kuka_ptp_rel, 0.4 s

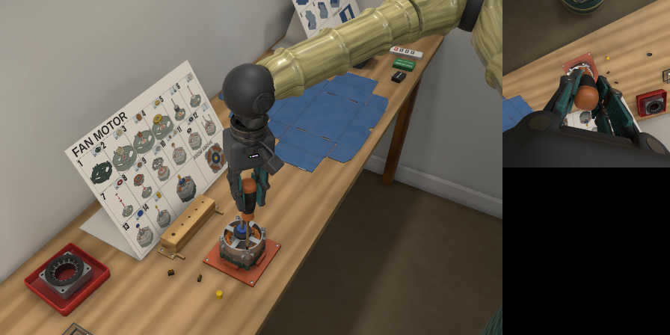R joints 110 60 71 124 -83 -82 103, 607 -249 248, 1 1 -100, 65 76 1, 27. Torso joints 698. Camera 277 323 921, 36 -64 -68, -87 -50 0

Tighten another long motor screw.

PTP_REL {A1 0.94, A2 0.19, A3 -0.33, A4 0.20, A5 0.45, A6 0.18, A7 30.42}
GRIP(0.3)
SET_torso({t1 1.3})
